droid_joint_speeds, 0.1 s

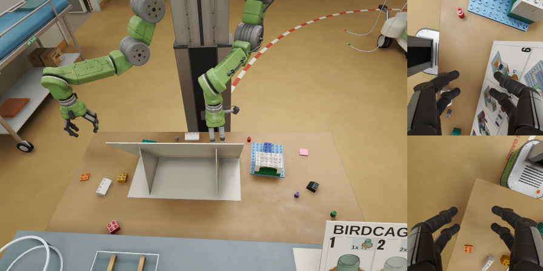R joints 51 -9 31 75 140 119 -22, 319 -490 94, 1 1 -100, -34 94 0, 62, tips 19 -39 146, 18 39 147, -18 39 147, -18 -38 147. L joints -25 -31 48 77 140 116 -4, 358 73 94, 0 2 -100, 99 16 1, 63, tips 18 42 147, 18 -37 147, -18 -37 146, -18 36 147. Torso joints 808. Base. Camera 1011 117 802, -68 -10 -73, -7 100 -7

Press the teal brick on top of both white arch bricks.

[0.42, 0.00, 0.02, -0.04, 0.01, -0.03, -0.41, 0.51, 0.000, 0.000, 0.000, 0.000, 0.000, 0.000, 0.000, 0.000, 0.000, 0.000, 0.000, 0.000, -0.71, 0.59, -0.17, -0.48, 0.07, -0.13, -0.25, 0.51, 0.000, 0.000, 0.000, 0.000, 0.000, 0.000, 0.000, 0.000, 0.000, 0.000, 0.000, 0.000, 0.000, 0.000, 0.000, 0.00]
